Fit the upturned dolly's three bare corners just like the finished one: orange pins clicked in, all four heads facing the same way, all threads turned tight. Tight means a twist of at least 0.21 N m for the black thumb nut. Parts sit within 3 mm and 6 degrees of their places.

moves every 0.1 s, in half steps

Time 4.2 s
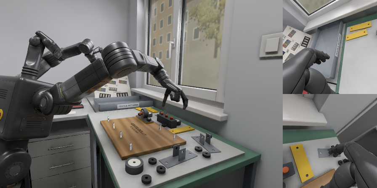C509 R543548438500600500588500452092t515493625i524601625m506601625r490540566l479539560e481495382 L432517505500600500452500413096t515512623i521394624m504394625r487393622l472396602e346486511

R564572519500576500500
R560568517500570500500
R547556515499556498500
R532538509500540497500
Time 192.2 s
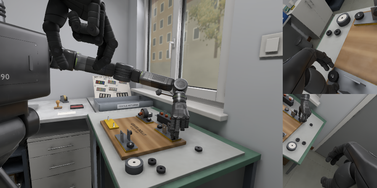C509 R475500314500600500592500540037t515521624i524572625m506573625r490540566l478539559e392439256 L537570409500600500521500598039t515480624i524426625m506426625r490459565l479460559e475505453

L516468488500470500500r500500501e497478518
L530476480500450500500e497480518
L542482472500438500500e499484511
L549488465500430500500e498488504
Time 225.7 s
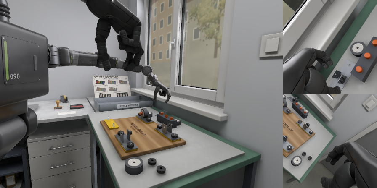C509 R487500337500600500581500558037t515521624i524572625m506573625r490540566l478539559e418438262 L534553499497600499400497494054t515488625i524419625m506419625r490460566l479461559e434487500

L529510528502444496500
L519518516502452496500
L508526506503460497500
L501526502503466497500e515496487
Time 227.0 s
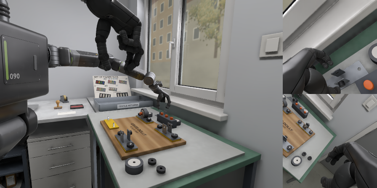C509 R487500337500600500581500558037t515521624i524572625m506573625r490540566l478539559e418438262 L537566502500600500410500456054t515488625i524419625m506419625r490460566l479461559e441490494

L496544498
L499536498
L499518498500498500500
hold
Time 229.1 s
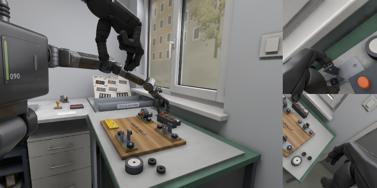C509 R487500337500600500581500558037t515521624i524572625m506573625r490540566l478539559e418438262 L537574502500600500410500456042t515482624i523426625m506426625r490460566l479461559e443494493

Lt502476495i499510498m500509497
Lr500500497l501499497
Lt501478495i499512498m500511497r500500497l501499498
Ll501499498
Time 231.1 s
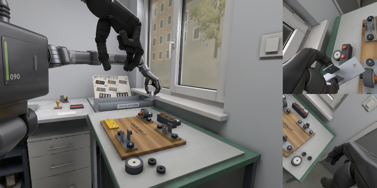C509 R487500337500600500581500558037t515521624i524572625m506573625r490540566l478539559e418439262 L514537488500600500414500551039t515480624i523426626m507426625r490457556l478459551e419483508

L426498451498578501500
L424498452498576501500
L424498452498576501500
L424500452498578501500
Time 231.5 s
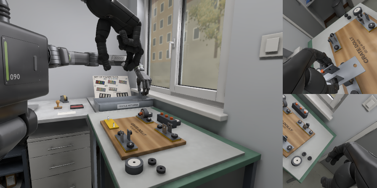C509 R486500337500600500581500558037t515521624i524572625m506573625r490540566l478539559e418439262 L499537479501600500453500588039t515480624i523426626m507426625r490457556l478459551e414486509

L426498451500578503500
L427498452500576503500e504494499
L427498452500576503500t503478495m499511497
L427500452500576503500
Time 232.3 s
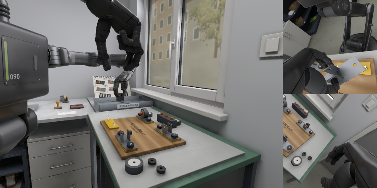C509 R486500337500600500581500558037t515521624i524572625m506573625r490540566l478539559e418439262 L469537460501600500558499581039t516480625i523426626m506426625r490457556l478459551e416486509

L434514457500574503500e522496492
L446530465500568503500e528506489
L461554476500556503500e528512489
L478576487501536502500
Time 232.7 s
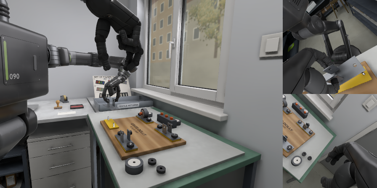C509 R486500337500600500581500558037t515521624i524572625m506573625r490540566l478539559e418438262 L459546454500600500588500548039t516480625i523426626m506426625r490457556l478459551e421487507

L492580494500518500500
L497568497
L499540498
L497516500500500500500t501478494i499512497m500510497
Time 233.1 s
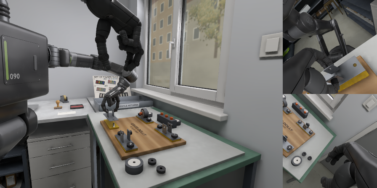C509 R487500337500600500581500558037t515521624i524572625m506573625r490540566l478539559e418438262 L458559454500600500590500544039t516480625i523426626m506426625r490457556l478459551e424491506

hold
hold
hold
L502504499
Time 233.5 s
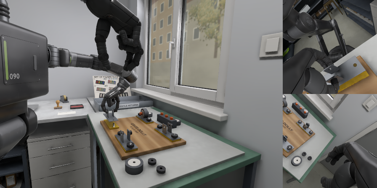C509 R486500337500600500581500558037t515521624i524572625m506573625r490540566l478539559e418438262 L458559454500600500590500544039t516480624i523427625m506426625r490457556l478459551e424491506

L504512499503502500500
L503516497
L503514497
L502514499
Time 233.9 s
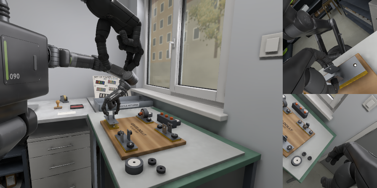C509 R487500337500600500581500558037t515521624i524572625m506573625r490540566l478539559e418438262 L459562454500600501590500543039t516480624i523427625m506426625r490457556l478459551e425492505

L500516500500502500500
L497520500
L499520498
L499512498
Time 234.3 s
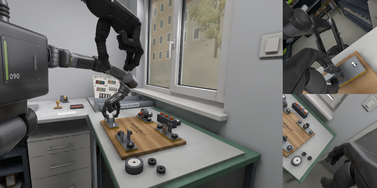C509 R486500337500600500581500558037t515521624i524572625m506573625r490540566l478539559e418438262 L459567454500600501591500542039t516480624i523426625m506426625r490457556l478459551e426494504

hold
Lt500478495
hold
L499498498t500483497i500509499m500508498
Lt500494499i500503499m500503499
Lt501500500i500499500m500499500
L500498500t500501500i500499500m500499500
Lt500502500i500498500m500498500
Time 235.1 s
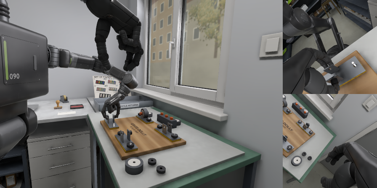C509 R486500337500600500581500558037t515521624i524572625m506573625r490540566l478539559e418438262 L459567454500600501591500542043t515482624i524425626m506425625r490457556l478459551e427494504

Lt500502500i500498500m500498500
Lt500506500i500494500m500495500r500501501l500501501
Lm500495500r500501502l501503503
Lr500502506l500502505
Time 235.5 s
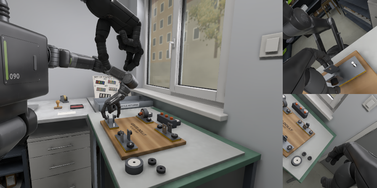C509 R486500337500600500581500558037t515521624i524572625m506573625r490540566l478539559e418438262 L459567454500600501591500542053t515487625i524419626m506420625r490458557l479461553e427494504

Lt500501500i500499500r500501504
L499496498r500503504l500500503
L499482498r500501505l500499503e497488503
L500464500500496500500e497480503
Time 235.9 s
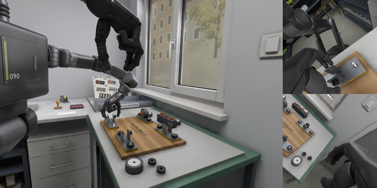C509 R486500337500600500581500558037t515521624i524572625m506573625r490540566l478539559e418438262 L459565454500600501591500542054t515488624i524419626m506419625r490460564l478461557e426493504

L500444500500486500500r500499503l501500502e482480510
L502436496500472500500e472486514
L508448482500466500500r500500501l501500501e485486507
L520470465500464500500l500500501
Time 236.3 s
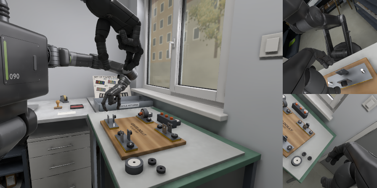C509 R486500337500600500581500558037t515521624i524572625m506573625r490540566l478539559e418438262 L460554452500600501581500559054t515488624i524419626m506419625r490460566l479461559e423489506

L537488442500454500500
L551494422500440500500
L558498411500432500500
L561498405500428500500
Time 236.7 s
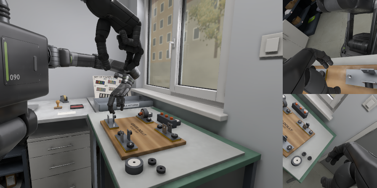C509 R487500337500600500581500558037t515521624i524572625m506573625r490540566l478539559e418439262 L470553436499600501549500587054t515488624i524419626m506419625r490460566l479461559e428490503

L560500404499428498500e536498477
L560500404500428497500e539494475
L561498402500428497500e545486469
L560502404500428497500e549482465
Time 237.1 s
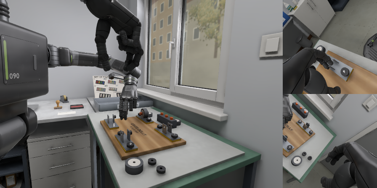C509 R486500337500600500581500558037t515521624i524572625m506573625r490540566l478539559e419438262 L483554416498600501499499600054t515488624i524419626m506419625r490460566l479461559e437488498

L559498407500430497500e556474455
L555500413500434497500e556468449
L553498417499438496500e557462440
L551498419499440496500e557480435
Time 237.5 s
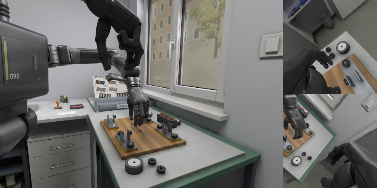C509 R487500337500600500581500558037t515521624i524572625m506573625r490540566l478539559e418438262 L494554398499600501454498589054t515488624i524419626m506419625r490460566l479461559e449482487

L552498416500438497500e558506429
L555500410500434497500
L558498411499432496500
L554502416499436496500
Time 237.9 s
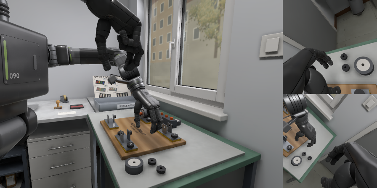C509 R487500337500600500581500558037t515521624i524572625m506573625r490540566l478539559e418438262 L505554380499600500419499559054t515488624i524419626m506419625r490460566l479461559e461484469

L543510431500444497500
L529530454500450497500e530526424
L513546478500458497500e518530445
L503550495502464499500
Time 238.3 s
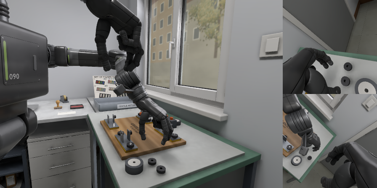C509 R487500337500600500581500558037t515521624i524572625m506573625r490540566l478539559e418438262 L511561371499600500404499529054t515488624i524419626m506419625r490460566l479461559e467489453

L500540500502472499500
hold
L498504501
hold
hold
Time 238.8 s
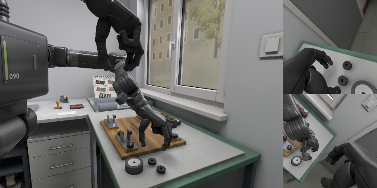C509 R487500337500600500581500558037t515521624i524572625m506573625r490540566l478539559e418438262 L511565371500600501402500520054t515488624i524419626m506419625r490460566l479461559e468493450

hold
hold
L498500504
hold
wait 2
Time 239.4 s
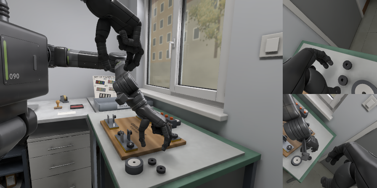C509 R487500337500600500581500558037t515521624i524572625m506573625r490540566l478539559e418438262 L511565371500600501402500520054t515488624i524419626m506419625r490460566l479461559e468494450

L497518503t500495500i500505500m500505500
L494538502497498500500
L494550502t500495500i500505500m500505500
L496548501t500499500i500501500m500501500e499528493
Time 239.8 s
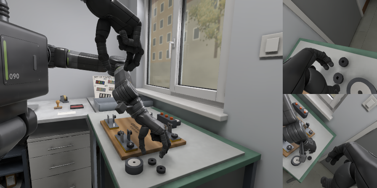C509 R487500337500600500581500558037t515521624i524572625m506573625r490540566l478539559e418438262 L510573371500600500402500520044t515483625i524424626m506424625r490460566l479461559e467498450

L497544503t500494499i500504499m500503499r500500499l500500499e499522490
L497534503t500499500i500502500m500502500r499500500l501500500
L498516501t500495500i500503500m500503500
Lt500501500i500499500m500500501l500500501
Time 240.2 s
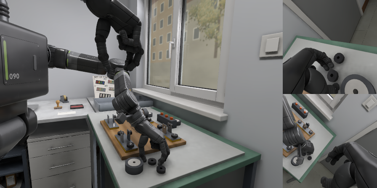C509 R487500337500600500581500558037t515521624i524572625m506573625r490540566l478539559e418438262 L510580371500600500402500520038t516479624i524427625m506426625r490460566l479461559e467502448

hold
L498498501i500499500m500499500r501500500
Lt500498500i500503500m500504499
Lt500495500i500504500m500506499
Li500505500m500505500
Lt499496500i500504500m500504500
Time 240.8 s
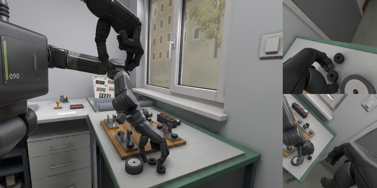C509 R487500337500600500581500558037t515521624i524572625m506573625r490540566l478539559e418438262 L510580371500600500402500520032t516477624i524429625m506431625r490460566l478461560e467502448

Lt499497500i500504500m500504500
Lt500497500i500504500m500505500
Lt500496500i500504500m500505500
Lt500496500i500504500m500505500
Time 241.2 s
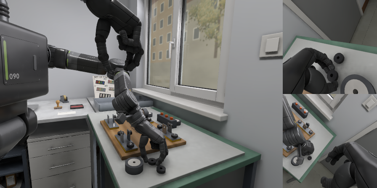C509 R487500337500600500581500558037t515521624i524572625m506573625r490540566l478539559e418438262 L510580371500600500402500520025t515474624i524434625m506435625r490460566l478461560e467502448

Lt500501500i500505500m500499500
Lt500495499i500501500m500502499
L498498501t501488497i499503499m500505498r500500498l500500498
Lt502483495i499505498m500507497r500500497l501500497
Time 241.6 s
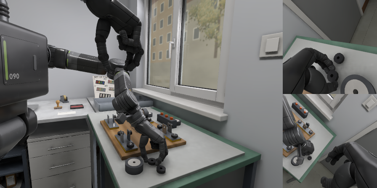C509 R487500337500600500581500558037t515521624i524572625m506573625r490540566l478539559e418438262 L510580371500600500402500520023t515474624i524435626m506436625r490460566l478461559e467502448

Lt502488497i499505498m500506498
Lt501488497i499507498m499507498r500500497l501499497
Lr500500497
L498494501l500500498
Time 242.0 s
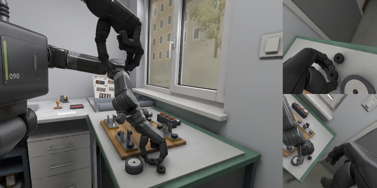C509 R487500337500600500581500558037t515521624i524572625m506573625r490540566l478539559e418438262 L510580371500600500402500520022t515472624i524435625m506437625r491460562l479460556e467502448

L498490501r500500497l500500498
L497476503500502500500
L494460508500504500500r499500497l500499498
L484442524500512500500
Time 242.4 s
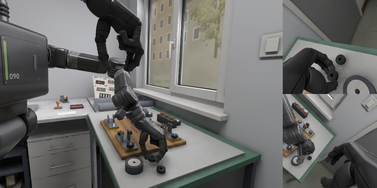C509 R487500337500600500581500558037t515521624i524572625m506573625r490540566l478539559e418438262 L510576371500600500402500521022t515472624i524435625m506437625r491460559l479460553e467500450

L470428545500522500500r500499498l500499498e487446564
L457416563500530500500t501487497e472432593
L448412574500534500500t501485496i499508498m500508497e458430602
L440420586500536500500t501483495i498509497r499499499l500499499e441440612
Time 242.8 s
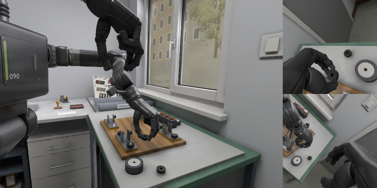C509 R487500337500600500581500558037t515521624i524572625m506573625r490540566l478539559e418438262 L502560383500600500408500539021t515472624i524435625m506438625r491459557l478459552e462487467

L430438597500536500500e423452616
L426464604498536501500i498510497r499498499e406468618
L422482609500536503500
L421494613501538502500
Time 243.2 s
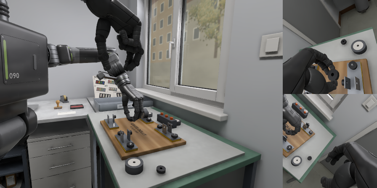C509 R487500337500600500581500558037t515521624i524572625m506573625r490540566l478539559e418438262 L488551404500600499421501561020t515471624i524435625m506439625r490458556l478458551e444480491

L421502613501538502500
L424516608498536501500
L427530602498536501500
L435550590500534500500
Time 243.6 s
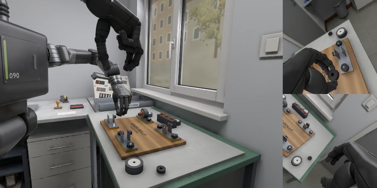C509 R486500337500600500581500558037t515521624i524572625m506573625r490540566l478539559e418438262 L473554426500600499439501579020t515471624i524435625m506439625r490457556l478458551e417483508

L446562575501532502500
L460558558501526502500
L473542539500518500500
L486522520
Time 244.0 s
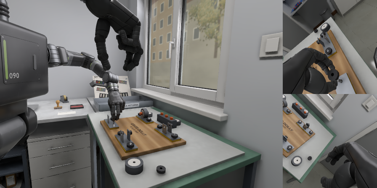C509 R486500337500600500581500558037t515521624i524572625m506573625r490540566l478539559e418438262 L464565439500600499455501589020t515471624i524435625m506439625r490457556l478458551e404488512

L495506507501504502500
hold
L502498499
hold
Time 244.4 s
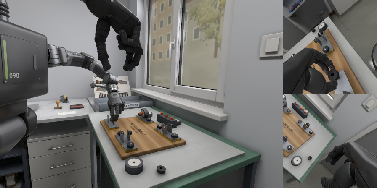C509 R486500337500600500581500558037t515521624i524572625m506573625r490540566l478539559e418438262 L463566440500600499456501590020t515471624i524435625m506439625r490457556l478458551e403488512

hold
L502498496
hold
hold
L502500499
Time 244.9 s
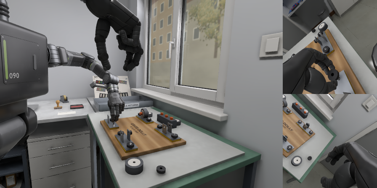C509 R486500337500600500581500558037t515521624i524572625m506573625r490540566l478539559e418438262 L464566440500600499456500590020t515471624i524435625m506439625r490457556l478458551e404488512

hold
hold
L504504502499500498500
L507510505496500498500
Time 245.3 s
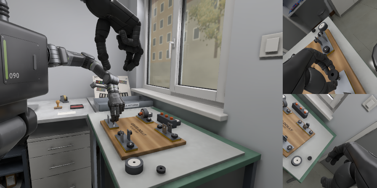C509 R486500337500600500581500558037t515521624i524572625m506573625r490540566l478539559e418438262 L464566440500600499456501590020t515471624i524435625m506439625r490457556l478458551e404488512

L505514503
L503516503e502512499
L501520502t501485496
L500522500500504500500
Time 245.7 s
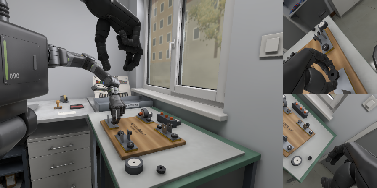C509 R486500337500600500581500558037t515521624i524572625m506573625r490540566l478539559e418438262 L465570441500600497456502590020t515471624i524435625m506439625r490457556l478458551e405490512

L500512497500530500500
L502504499500556500500
L502502496500570500500
L502502496500568500500
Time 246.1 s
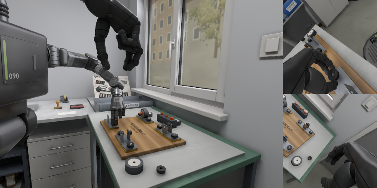C509 R486500337501600500581500558037t515521624i524572625m506573625r490540566l478539559e418438262 L465572440500600497487502599020t515472624i524435625m506439625r490457556l478458551e412491510

L502500499498546501500
hold
L500502500500504500500t499484495m501504498
hold
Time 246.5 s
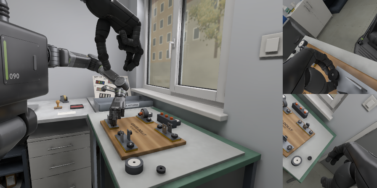C509 R486500337500600500581500558037t515521624i524572625m506573625r490540566l478539559e418438262 L465572440498600497507503600020t515472624i524435625m506440625r490457556l478458551e417491509

Lt499488497i499508498m500503499
L502500499t500496499i500503499m499502499
Lt501501500i500499500m499500500
L500500497t501501500i500499500m500499500
Lt500502500i499498500m500498500
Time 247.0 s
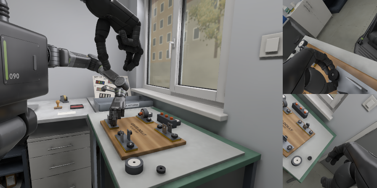C509 R486500337500600500581500558037t515521624i524572625m506573625r490540566l478539559e418438262 L465572440499600497507503600023t515474624i524434625m506438625r490457556l478458551e417491508

L498500494502500499500t500502500i500497500m500498500
L497500490t500505500i500494500m500493500r500501501l500501501
L497500487503500500500t500512500i500489500m500486500r501503503l501502504
L495500485503500500500t500518499i500485500m500482500r500502506l500501503
